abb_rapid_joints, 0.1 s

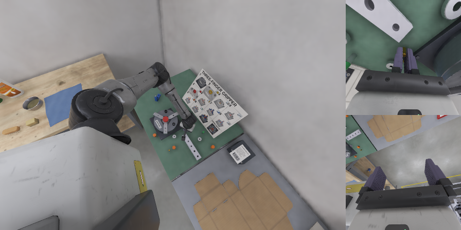R joints 13 122 6 122 128 -89 30, 319 -408 647, 0 0 -100, 0 -100 0, 94. L joints 49 47 -105 96 50 -53 -72, 364 266 27, 0 0 -100, -65 76 0, 8. Torso joints 603. Base. Head 70 66. Camera 180 56 869, 14 38 -91, 94 -34 0
T_ROB_R: MoveAbsJ [13.2,122.5,5.9,122.3,127.5,-89.1,29.8], vmax, fine, tool0;
T_ROB_R: g_MoveTo 94.0;
T_ROB_L: MoveAbsJ [49.0,46.5,-104.6,96.0,49.7,-53.1,-72.0], vmax, fine, tool0;
T_ROB_L: g_MoveTo 8.5;
Set_torso [602.6];
Set_base [0.0,0.0,0.0];
Set_head [70.0,66.0];

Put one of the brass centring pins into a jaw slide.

T_ROB_L: MoveAbsJ [50.5,48.8,-104.2,100.6,49.8,-55.5,-71.1], vmax, fine, tool0;
T_ROB_L: g_MoveTo 0.0;
Set_base [0.0,-0.1,0.0];
